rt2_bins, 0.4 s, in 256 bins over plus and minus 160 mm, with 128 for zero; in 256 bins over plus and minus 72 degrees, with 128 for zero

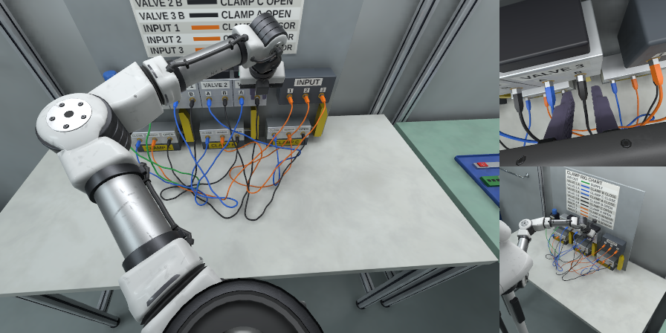R 851 -74 248, 51 0 -86, 0 -100 0, 23. Base. Head -4 48. Camera 249 -6 602, 67 -5 -74, -7 -100 0

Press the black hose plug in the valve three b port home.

0 138 129 113 128 122 128 201 128 128 128 128 128
